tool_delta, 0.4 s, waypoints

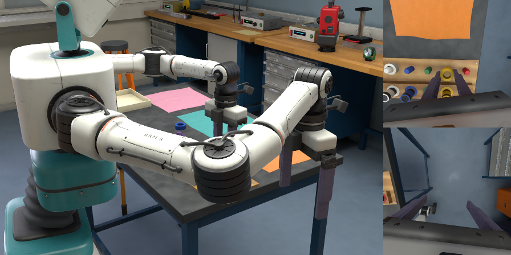R 232 513 829, 0 100 0, 35 0 -94, 128. L 89 596 1199, -1 100 0, 67 1 -75, 40. Base. Camera 628, -1 39 92, 100 2 0

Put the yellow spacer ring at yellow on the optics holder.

R500500500 L501500509500500500494
